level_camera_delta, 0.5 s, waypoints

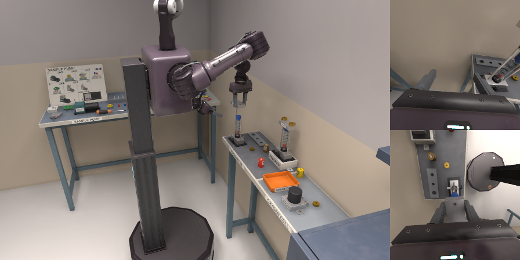R 227 570 1389, -1 100 -1, -94 -1 -35, 44. L 117 680 1539, 82 50 29, 33 0 -94, 92. Base. Camera 805, -1 46 89, 100 2 0

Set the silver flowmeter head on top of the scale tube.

R500512503501501499494 L500500500500500500500 B500500500
